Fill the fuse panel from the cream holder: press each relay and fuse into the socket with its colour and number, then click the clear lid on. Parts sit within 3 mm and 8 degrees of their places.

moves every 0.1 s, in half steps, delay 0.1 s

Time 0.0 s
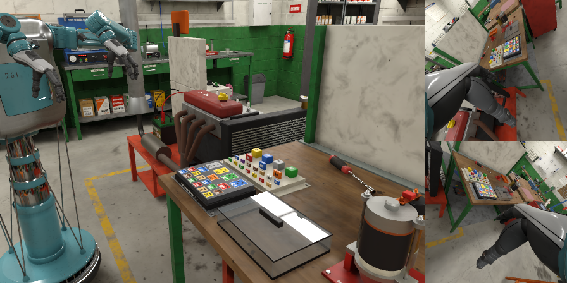C521 R372556488500600500590500456096t515488623i521606624m504606625e308520439 L409552558500600500410500544096t515512623i521394624m504394625e398525639

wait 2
R500498500e502504500 L500498500e502504498
Re504508498 Le504508496
Re508510499 Le506512494
Re510512499 L500498500e509514493
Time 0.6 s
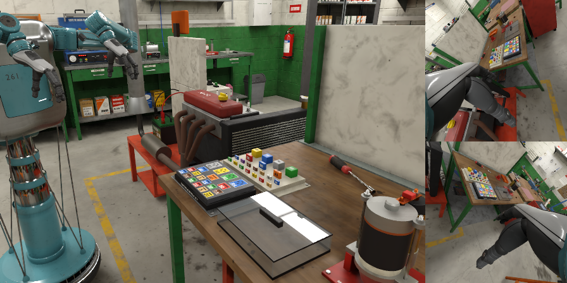C521 R371556488500600500590500456096t515488623i521606624m504606625e308521439 L409552558500600500410500544096t515512623i521394624m504394625e398526639

Re510516499 Le511518491
Re512518499 Le511520489
Re512518499 Le511520489
Re512516499 Le511518489
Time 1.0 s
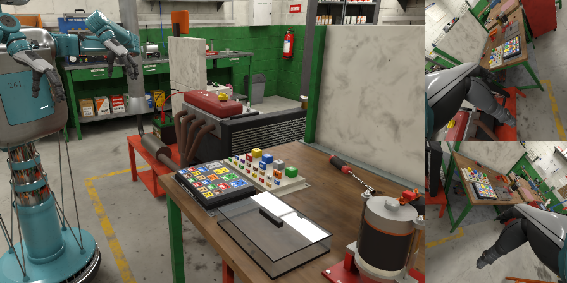C521 R372556488500600500590500456096t515488623i521606624m504606625e310525439 L409552558500600500410500544096t515512623i521394624m504394625e401530637

Re512516499 Le511516489
Re514518499 L500500500e511518489
R500500500e514518499 Le511518487
Re514518499 Le513518487
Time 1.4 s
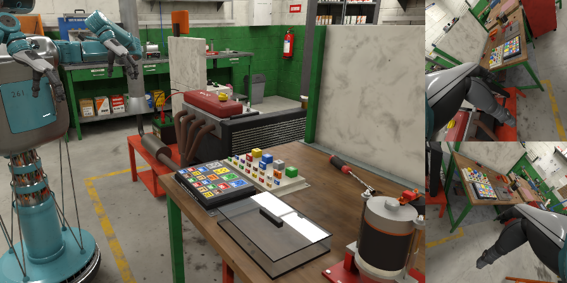C521 R372556488500600500590500456096t515488623i521606624m504606625e313529438 L409552558500600500410500544096t515512623i521394624m504394625e403534635

R500500500e510514499 L500502500e509514489
Re506508500 Le507510492
hold
hold
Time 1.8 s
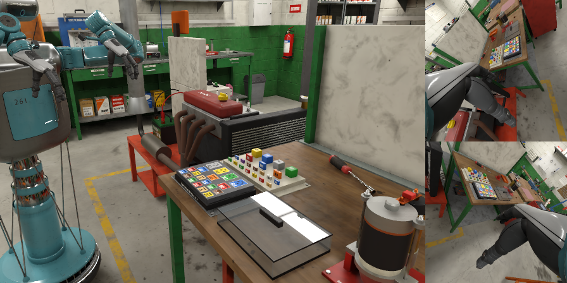C521 R371556488500600500590500456096t515488623i521606624m504606625e315531438 L409552558500600500410500544096t515512623i521394624m504394625e405537632

hold
hold
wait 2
B501498502
B504494507
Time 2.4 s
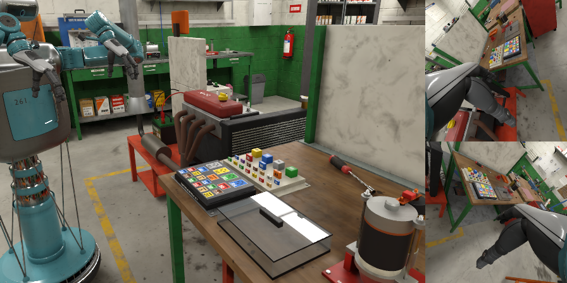C521 R372556488500600500590500456096t515488623i521606624m504606625e315532438 L409552558500600500410500544096t515512623i521394624m504394625e405537632

B508487514
B512481522
B516475529
B520469535
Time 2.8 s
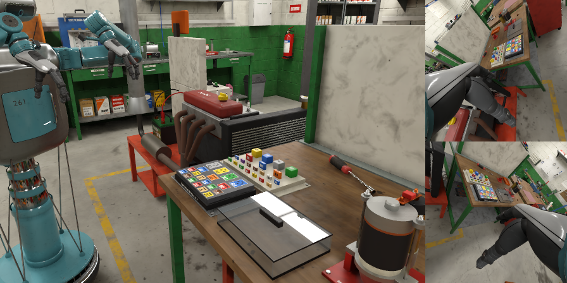C521 R376556485500600500592500460096t515488623i521606624m504606625e321532433 L410552557500600500408500540096t515512623i521394624m504394625e403537631

B524464541
B528460547
B531456552
B533452556
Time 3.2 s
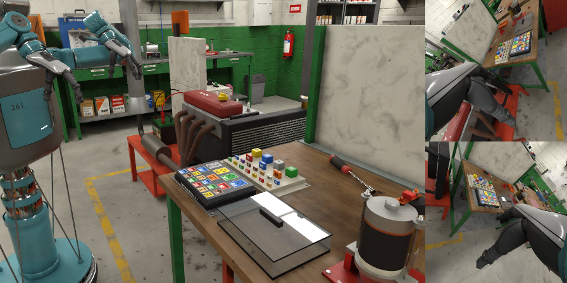C521 R390556477500600500596500473096t515488623i521606624m504606625e340532420 L414552554500600500404500527096t515512623i521394624m504394625e397537626

B535449559
B537447563
B538445565
B539444566
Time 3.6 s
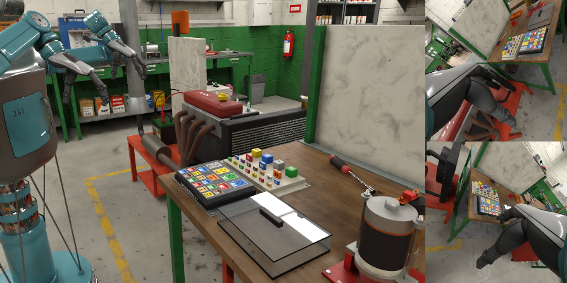C521 R407556470500600500599500489096t515488623i521606624m504606625e371532405 L418552550500600500401500511096t515512623i521394624m504394625e389537618

B540443567
B540443567
B540444566
B539446565
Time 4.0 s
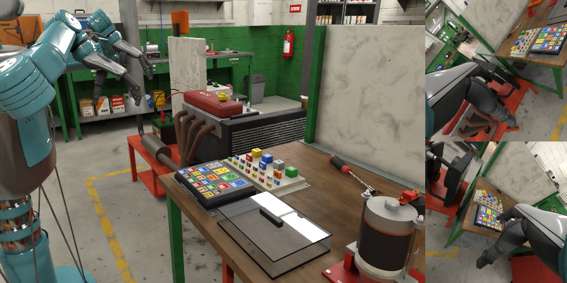C521 R433556466500600500599500513096t515488623i521606624m504606625e409532395 L425552546500600500401500487096t515512623i521394624m504394625e382537607

B537447563
B535450559
B532453555
B529457550
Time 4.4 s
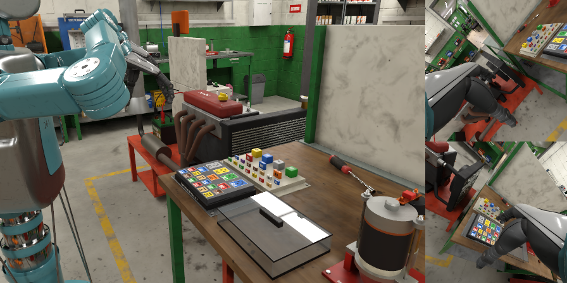C521 R452556467500600500596500529096t515488623i521606624m504606625e445532393 L431552545500600500404500471096t515512623i521394624m504394625e377537596

B526461546
B523466540
B520471534
B516476527
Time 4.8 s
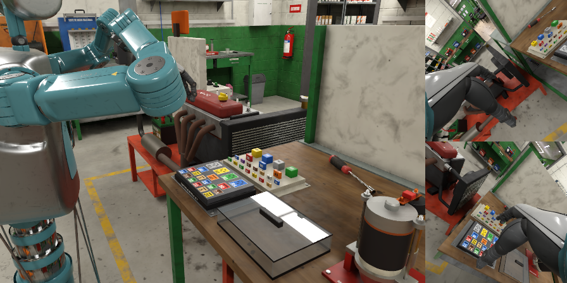C521 R468556471500600500590500543096t515488623i521606624m504606625e472532396 L436552544500600500410500457096t515512623i521394624m504394625e376537587

B511482521
B507488514
B503494506
hold
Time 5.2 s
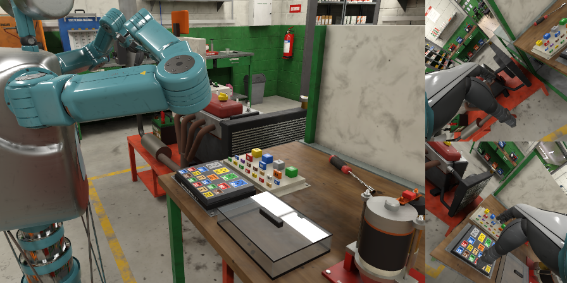C521 R476556473500600500587500549096t515488623i521606624m504606625e485532399 L439552544500600500413500451096t515512623i521394624m504394625e375537582

hold
hold
hold
hold
Rm500497500
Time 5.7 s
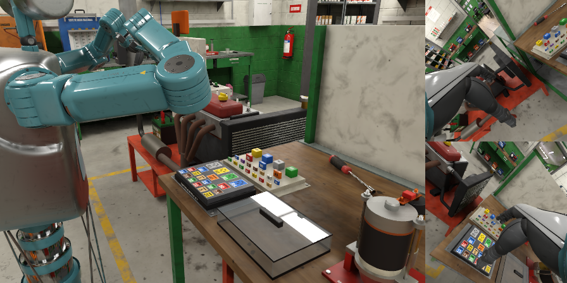C521 R476556473500600500587500549096t515488623i521606624m504606625e485532399 L439552544500600500413500451096t515512623i521394624m504394625e375537582

Ri498500500m500480498
Ri496500500m500453483
Ri495500500m502444459
Rm502461454
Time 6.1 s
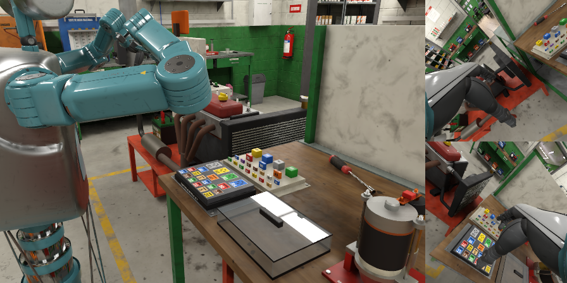C521 R476556473500600500587500549085t515488623i518605624m504570616e485532399 L439552544500600500413500451096t515512623i521394624m504394625e375537582

Ri498500500m502485467
hold
hold
R513500487500500498500e496490476
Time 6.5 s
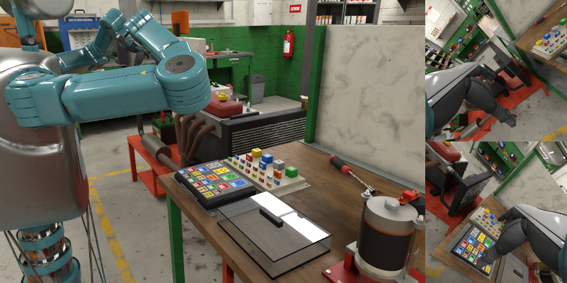C521 R476556473500600500587500549072t515488623i516605624m506544575e485532399 L439552544500600500413500451096t515512623i521394624m504394625e375537582

R530498470502500496500e490486445
R554496450504500494500
R571496435504498494500
R582498426502498494500
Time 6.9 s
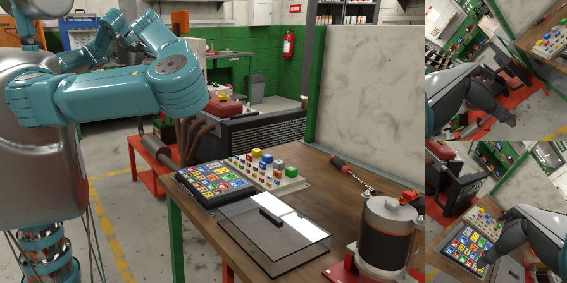C521 R484555465503600502587496549072t515488623i516605624m506544575e483531388 L439552544500600500413500451096t515512623i521394624m504394625e375537582

R582496424502500494500
R580496428502500494500
R575496431502500494500
R565498441
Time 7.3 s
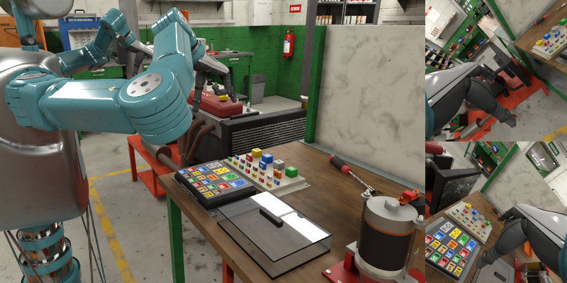C521 R502554450507600504586492550072t515488623i516605624m506544575e476535369 L439552544500600500413500451096t515512623i521394624m504394625e375537582

R552498452502500496500
R536498469
R524500480
R511500491
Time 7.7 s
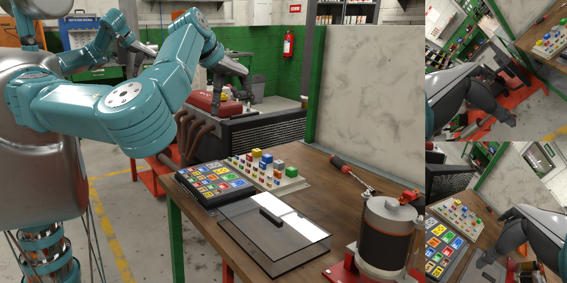C521 R512554440509599506586489550072t515488623i516605624m506544575e471537360 L439552544500600500413500451096t515512623i521394624m504394625e375537582

hold
hold
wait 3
R498500502
hold
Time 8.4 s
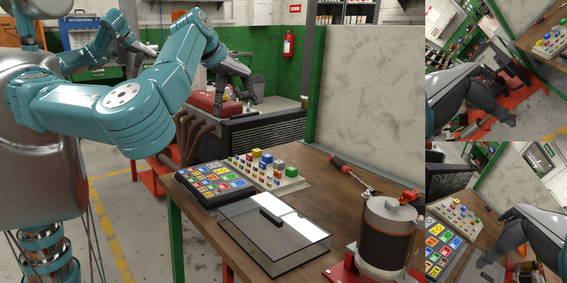C521 R513554440509599505586489550072t515488623i516605624m506544575e470537360 L439552544500600500413500451096t515512623i521394624m504394625e375537582

hold
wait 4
R500504506t500505501i500495501
R499510512t500511501i500489501
R497518520t500512501i500489501
